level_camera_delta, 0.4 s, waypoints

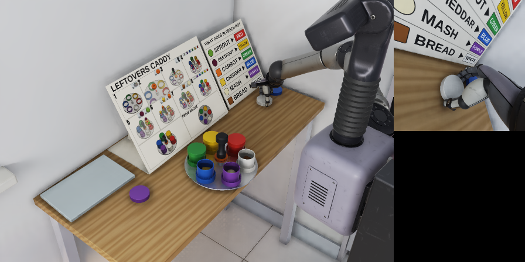R 254 937 1408, 0 100 0, -9 0 100, 53, tips 12 5 105, 20 71 105, 5 71 106, -9 34 56. Base. Camera 950, 0 61 79, 100 0 0

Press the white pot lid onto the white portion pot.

R499487498500500500483t503538491i498482497m500483495r500500496 B500500500
